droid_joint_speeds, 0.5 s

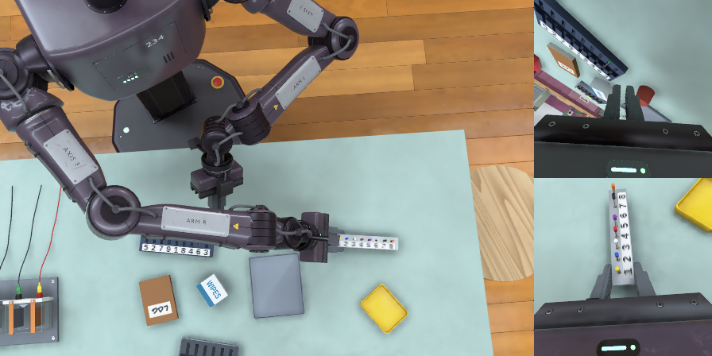R joints 81 -4 -109 55 -29 0 -86, 620 198 20, 35 56 -75, 85 -53 0, 30. L joints 34 37 -63 127 -41 -62 -56, 423 -22 63, 59 -39 -71, 8 90 -43, 7. Torso joints 731. Base. Camera 585 13 1332, -14 8 -99, 48 87 1

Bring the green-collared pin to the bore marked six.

[0.00, 0.00, 0.00, 0.00, 0.00, 0.00, 0.00, 0.99, 0.50, -0.33, -0.52, -0.39, 0.16, 0.05, -0.80, 0.92, 0.000, 0.000, 0.000, 0.000]
